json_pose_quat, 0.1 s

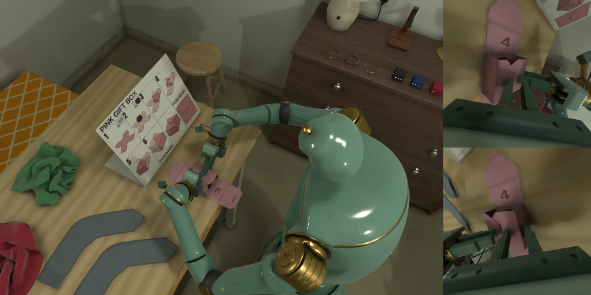R 499 -42 45, 1 51 -86, -3 -86 -51, 30. L 501 14 67, -2 -78 -62, -2 -62 78, 17. Base. Camera 194 560 1226, 21 -51 -84, -90 -44 4
{"right": {"position": [0.499, -0.042, 0.045], "rotation": [0.266, -0.964, 0.016, -0.003], "gripper": 0.030}, "left": {"position": [0.501, 0.014, 0.067], "rotation": [0.433, 0.901, -0.013, -0.005], "gripper": 0.017}, "base": [0.000, 0.000, 0.000]}

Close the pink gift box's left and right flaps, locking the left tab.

{"right": {"position": [0.500, -0.042, 0.044], "rotation": [0.253, -0.967, 0.016, -0.003]}, "left": {"position": [0.501, 0.011, 0.064]}}
